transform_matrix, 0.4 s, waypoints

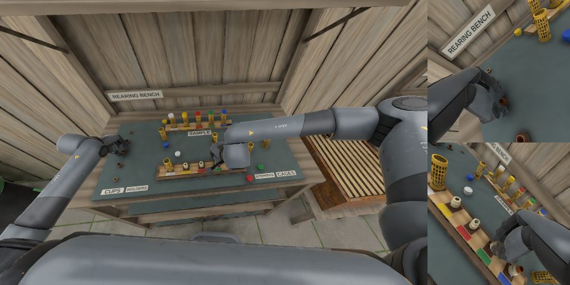R 439 8 70, 2 0 -100, 91 42 2, 6, tips 17 36 123, 25 58 124, 6 59 124, -14 42 57. L 487 476 37, 0 0 -100, -100 -8 0, 10, tips 17 -28 124, 25 -65 125, 6 -44 75, -13 -40 67. Base. Head 3 53. Camera 123 4 622, 60 3 -80, 5 -100 0
right matrix: -0.424 0.906 0.017 0.439 0.906 0.424 0.003 0.008 -0.005 0.016 -1.000 0.070; gripper: 0.006; thumb: 0.017 0.036 0.123; index: 0.025 0.058 0.124; middle: 0.006 0.059 0.124; ring: -0.014 0.042 0.057
left matrix: 0.075 -0.997 0.000 0.487 -0.997 -0.075 -0.004 0.476 0.004 0.000 -1.000 0.037; gripper: 0.010; thumb: 0.017 -0.028 0.124; index: 0.025 -0.065 0.125; middle: 0.006 -0.044 0.075; ring: -0.013 -0.040 0.067
base: 0.000 0.000 0.000
head: 0.054 0.924

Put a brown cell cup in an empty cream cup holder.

right matrix: -0.434 0.901 0.011 0.439 0.901 0.434 -0.001 0.007 -0.006 0.010 -1.000 0.050; gripper: 0.000; thumb: 0.021 0.062 0.112; index: 0.024 0.045 0.119; middle: 0.006 0.047 0.118; ring: -0.014 0.042 0.056
left matrix: 0.075 -0.997 -0.001 0.488 -0.997 -0.075 -0.004 0.476 0.004 0.001 -1.000 0.037; gripper: 0.011; thumb: 0.017 -0.027 0.124; ring: -0.013 -0.040 0.066
head: 0.057 0.924
